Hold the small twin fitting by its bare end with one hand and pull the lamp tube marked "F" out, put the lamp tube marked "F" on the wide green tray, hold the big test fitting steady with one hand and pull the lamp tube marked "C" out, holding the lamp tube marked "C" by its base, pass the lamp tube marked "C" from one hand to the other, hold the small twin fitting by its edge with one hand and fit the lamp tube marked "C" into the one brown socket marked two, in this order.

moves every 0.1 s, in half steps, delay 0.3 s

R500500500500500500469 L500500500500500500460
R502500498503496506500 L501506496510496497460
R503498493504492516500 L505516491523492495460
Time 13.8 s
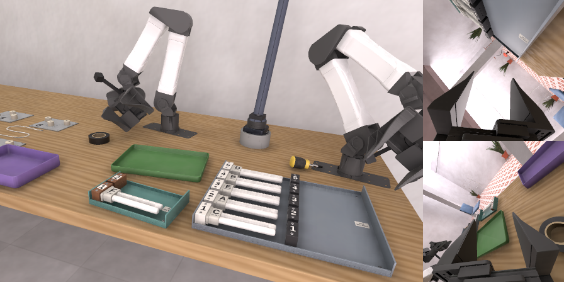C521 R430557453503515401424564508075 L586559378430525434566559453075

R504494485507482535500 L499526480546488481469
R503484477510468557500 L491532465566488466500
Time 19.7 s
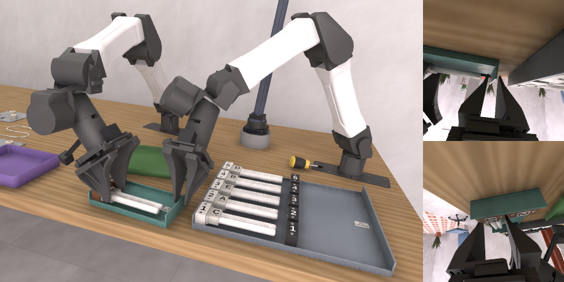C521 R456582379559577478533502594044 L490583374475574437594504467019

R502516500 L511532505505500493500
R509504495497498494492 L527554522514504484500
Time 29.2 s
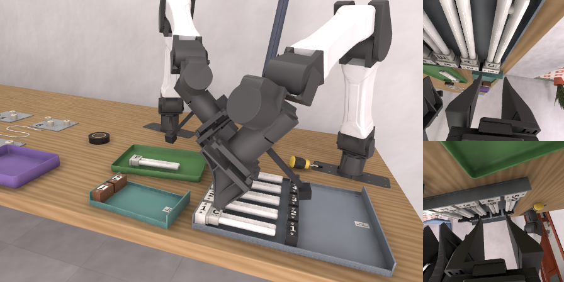C521 R513571406571569483523501597047 L509573367439577518476504403044

hold
hold
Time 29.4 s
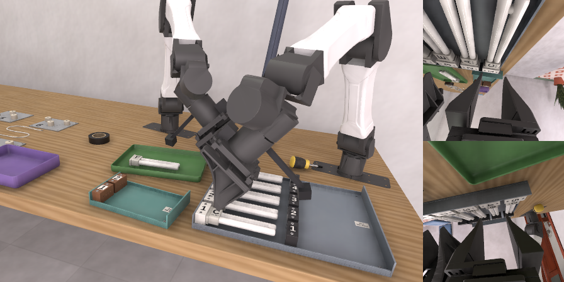C521 R513572406571569483523500597047 L509573367439577518476504403044

R498520500502502500500 L496502503500502502500
R495524497 L496514503504502501500
R495534495500502502500 L495528507504504501500
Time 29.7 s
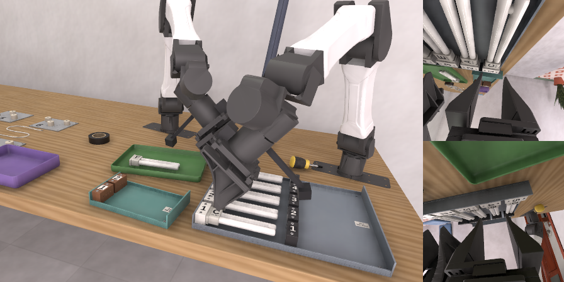C521 R513572406571569483523501597047 L509573367439577518476504403044

R495542493500504502500 L491540509506506501500
R497552494 L491554509
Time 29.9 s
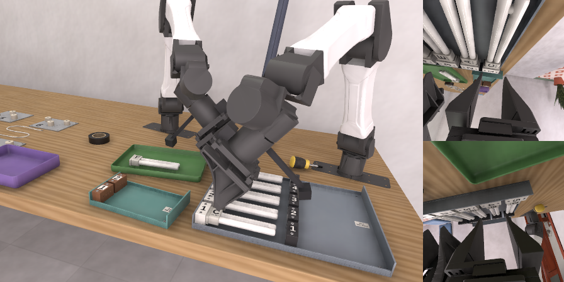C521 R513572405571569482523501597047 L509573367439577518476504403044

R498558500502502502500 L493564509506506499500
R494554503502500502500 L497566508506504497500
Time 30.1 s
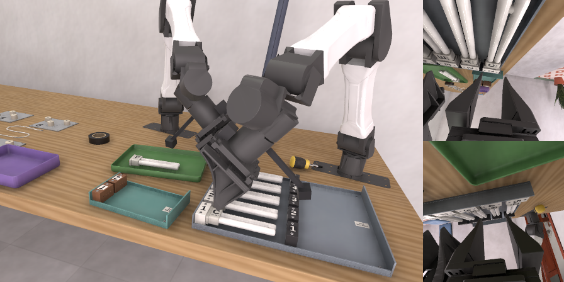C521 R513573405571568482523501597047 L509573367438577518476504403044

R489546506 L501558506504504497500
R487534508504498499500 L501546506502504498500
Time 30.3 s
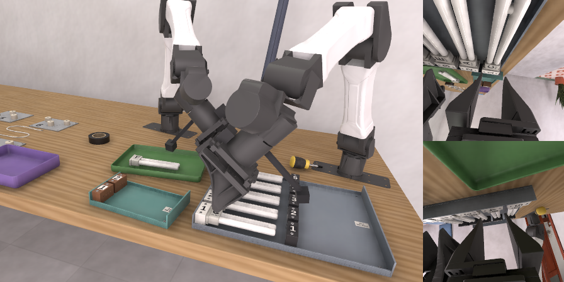C521 R513575405571568482523501597047 L508575367438576519476504403044

R485526510506498499500 L501536506502502498500
R488524512
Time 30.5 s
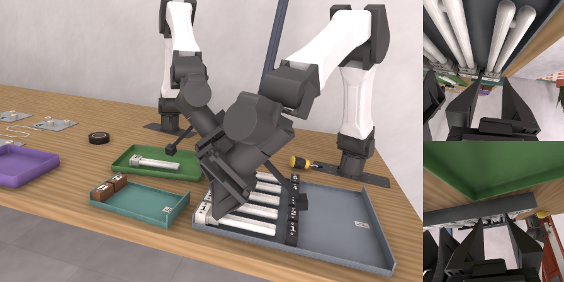C521 R513579406571569483523500597047 L509580367440577520475506403044

hold
hold
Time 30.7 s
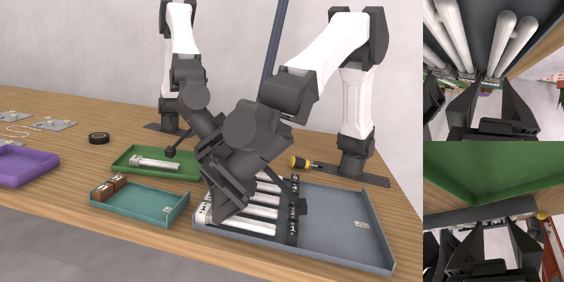C521 R513580406571568482523501597047 L509582368440577521475507403044

hold
R486524512508502503487 L501524506504502497482
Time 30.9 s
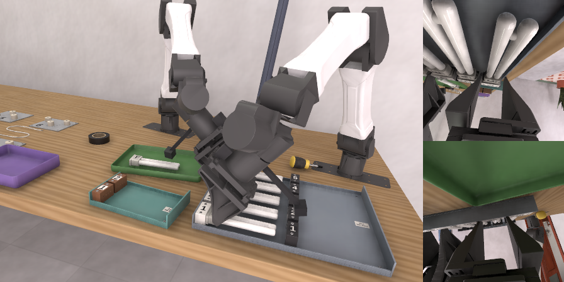C521 R513580406572567483523501597047 L509582367440577520475506403044

hold
hold
hold
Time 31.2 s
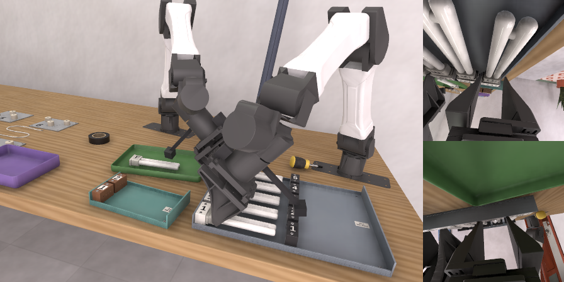C521 R513580406572567483523501597047 L509582367440577520475506403044

R484530518511502507500 L502522500
R467554537521506517490 L509514495499498494492
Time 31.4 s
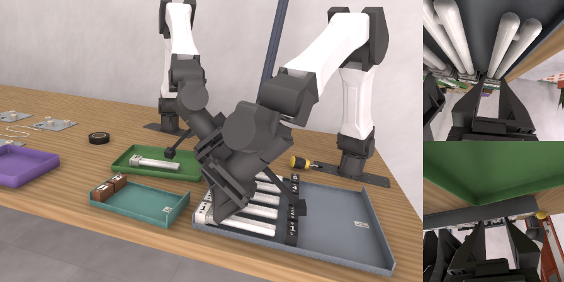C521 R513580405572567483523501597042 L509582368440577521475507403032

R444582563535512529500 L525510488497494490500
R409616598553520547500 L552518484497490478500
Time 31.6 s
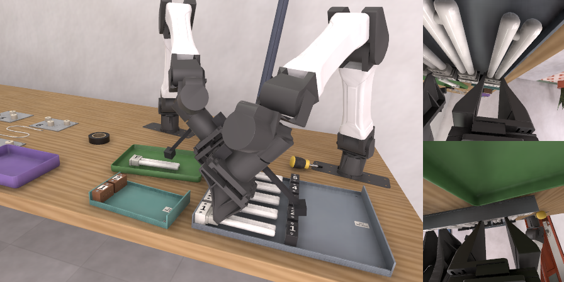C521 R513580405572567483523501597042 L509582368440577521475507403031

R372646635572526564500 L582530482499484466500
R337664675591532582500 L617540481499480452500
R305678706605538598500 L647550481501476439500
R286680727613540609500 L669554482502472429500
R273680738617542615500 L685558482503470423500
R270678743620540616500 L687558481
R279670734613538611500 L677556483504472427500
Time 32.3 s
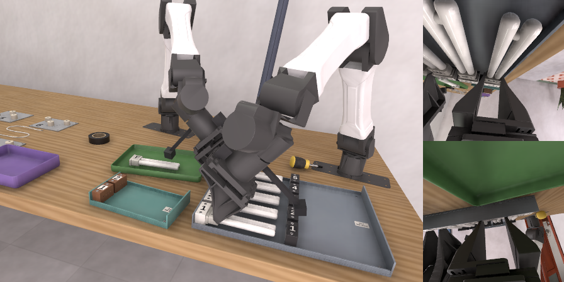C521 R512581406571569483523499597042 L510582367441578520476507403031

R314656700596532593500 L630544488503480447500
R353640660579526574500 L566526495500492474500
